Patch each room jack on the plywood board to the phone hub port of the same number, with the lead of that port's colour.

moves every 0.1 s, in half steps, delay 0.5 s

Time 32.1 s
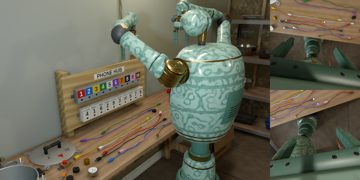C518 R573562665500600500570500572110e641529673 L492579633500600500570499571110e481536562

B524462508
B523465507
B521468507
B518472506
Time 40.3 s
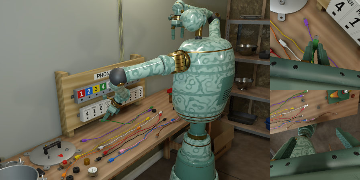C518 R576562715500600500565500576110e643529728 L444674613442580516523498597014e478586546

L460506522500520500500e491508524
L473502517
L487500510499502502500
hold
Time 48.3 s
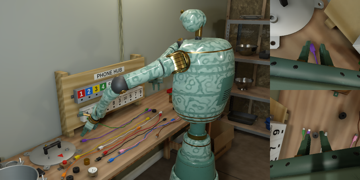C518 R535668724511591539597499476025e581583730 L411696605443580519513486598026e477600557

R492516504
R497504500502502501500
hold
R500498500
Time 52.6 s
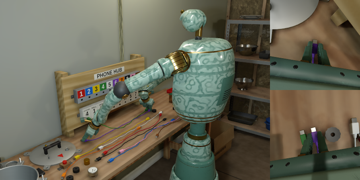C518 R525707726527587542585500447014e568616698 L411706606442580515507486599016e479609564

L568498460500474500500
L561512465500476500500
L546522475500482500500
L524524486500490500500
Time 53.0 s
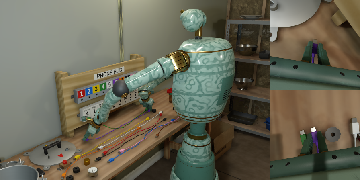C518 R525707726527587542585500447014e568616698 L416703603441580512501486599016e479605558

L509520495
hold
L503508500
hold
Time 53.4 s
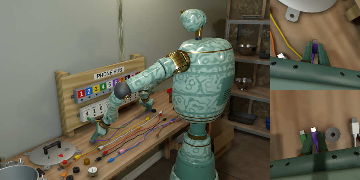C518 R525707726527587542585500447014e568616698 L428705596440580502485486598015e482607551

hold
L500500500500500500500
hold
hold
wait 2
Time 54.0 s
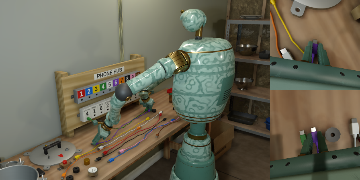C518 R525707726527587542585500447014e568616698 L429706595439580501483486598015e482608551

hold
hold
hold
L500500500500500500510
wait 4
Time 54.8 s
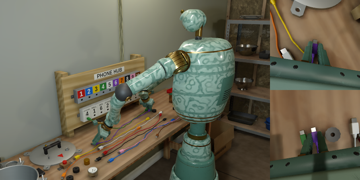C518 R525707726527587542585500447014e568616698 L429706595439580501483486598015e482608551

L503502500497498498500
L506504499495496493500
L507502501492494491500
L510500500490490490500
L510500500490488487500
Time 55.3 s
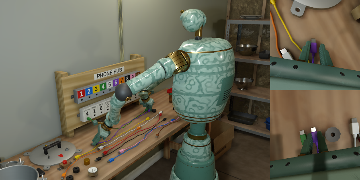C518 R525707726527587542585499447014e568616698 L429707595439580501483486598025e482608551

L510500500490490487500
L507500501493494489500
L504500501495496493500
hold
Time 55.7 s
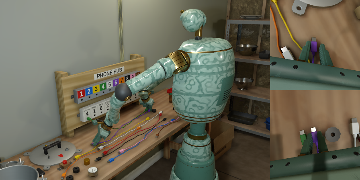C518 R525707726527587542585499447014e568616698 L430707595444582496479491597025e481608554

hold
hold
L501500498500498500500
L500500497500496500500
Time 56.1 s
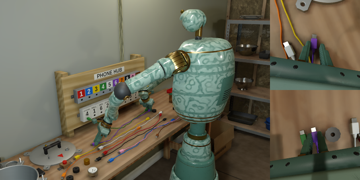C518 R525707726527587542585499447014e568616698 L432707595451586487473499596025e480608557

L495498496500492500500
L492498494500486500500
L489498491500482500500
L492498491500486500500
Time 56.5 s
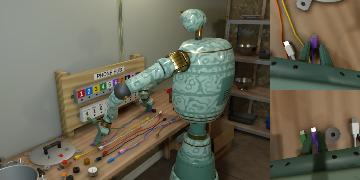C518 R525707726527587542585500447014e568616698 L432707596452587486472499596025e480608557

L495498493500490500500
hold
hold
hold
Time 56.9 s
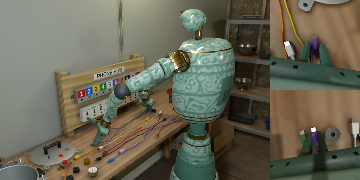C518 R525707726527587542585499447014e568616698 L431707595453587483465500594025e480609558

L500498500500500500475
hold
hold
hold
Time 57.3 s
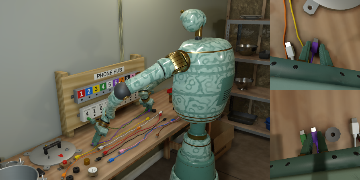C518 R525707726527587542585499447014e568616698 L430707593455587480459500591025e480609559

hold
hold
hold
hold
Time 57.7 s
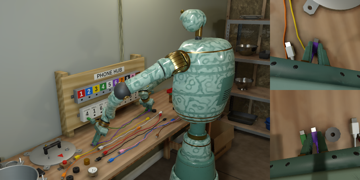C518 R525707726527587542585499447014e568616698 L430707593455587480459500591015e480609559

L500486500500502500500
R502498501 L502468501500506500500
R503486500 L507440501500514500500
R508468496 L518418504500524500500e495446445
R523444490 L541404510500538500500e502438433
R541426484500504500500 L568402521500550500500
R567416474498508499500 L573414553499556502500
R590418464498512499500 L564432589499560502500
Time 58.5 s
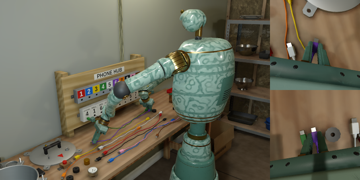C518 R525706726527587542585500447014e568615700 L430700594453587482464500593015e480605554

R608434458498514499500 L553448616500562500500
R617456455498518496500 L543462626500562500500
R621492451498520496500 L519488630500560500500e476506565
R617528450500522497500 L494512626500556500500e475510580
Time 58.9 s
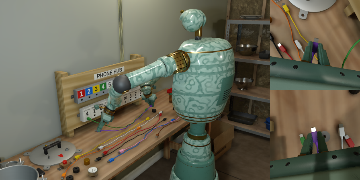C518 R533692722527587542584501445014e573600717 L442681599449586499496499600015e481593541

R599554459500520497500 L481520610500546500500
R579564468500516497500 L477520589502536501500
R556564475500512500500 L478512559503522500500
R538560481500508500500 L479504532
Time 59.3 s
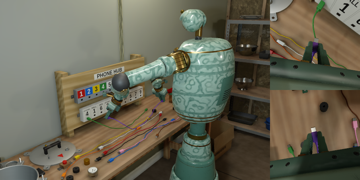C518 R557683713531587538577501436014e583592729 L450673625453586520540500592014e478593549

R522550489500504500500e514544488 L487500513500502500500
R509542495
R504534498
R501526498
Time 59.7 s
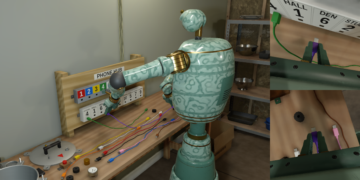C518 R574696706536587534569500427014e589602730 L445677645460586532563500577014e475596563

R501514498
R500504500
hold
hold
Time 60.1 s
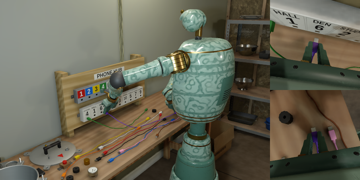C518 R577705705537586534567500426014e591610727 L444677647461586533564500577014e475596565

R500500500500500500512 L493502505
R500498500 L488504511
R500488500 L487504513503500500500
R500472500500498500500 L487502513
R499444502500494500500 L489502507
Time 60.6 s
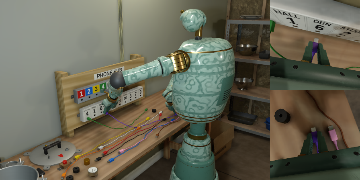C518 R577707705537587534567500426014e591611727 L444677646461586533564500577014e475596565

R491422505501490498500 L493500505
R457420522502480497500 L495502503
R422434537502472497500 L493502505
R395456549504466498500 L492502507
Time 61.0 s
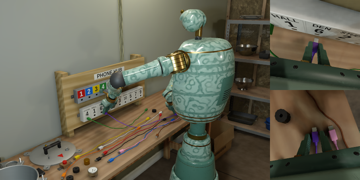C518 R577705705537587534567500426026e591610728 L441678648461586533564499577014e474597567

R382474552505462497500 L492502507
R377482555505462497500 L487502510
R374486556506462499500 L482500513
R376498557506460499500 L484500513
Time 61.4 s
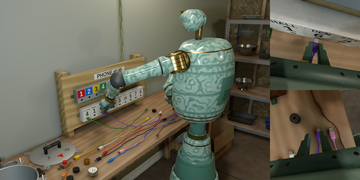C518 R570691708533586539576500434026e586597730 L440679650461586534564499577014e474597569

R380510555506460499500 L486502512
R400532546504462501500
R425550533504468501500
R453550521503476502500
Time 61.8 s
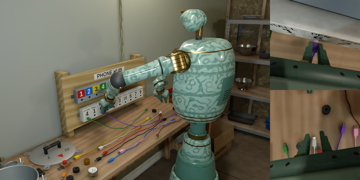C518 R546685719524584549590500457026e575591723 L439679651461586533564499577014e474597570

R474536510502486501500
R491520505
R496508502
hold
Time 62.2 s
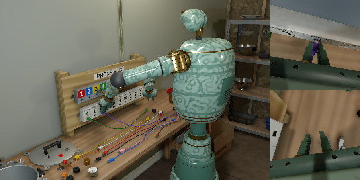C518 R523688729511582557598499482026e568598713 L438679651462586533564499577014e474597571

R499502502500498500500
hold
R499502502
hold
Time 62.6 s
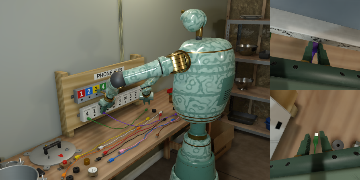C518 R519694731506581558600500491026e568602710 L438679651462586533564499577014e474598571

hold
R499502502
hold
R497502500
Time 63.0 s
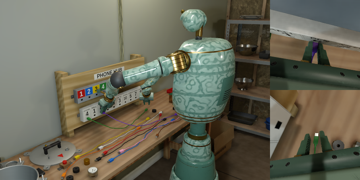C518 R519694731505581559600500492026e568602711 L438679652461586533564499577014e474598571

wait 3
R497508500500498500509 L496500502
R495518496500494500500 L501502498
R495528493500488500500
R495534491500486500500
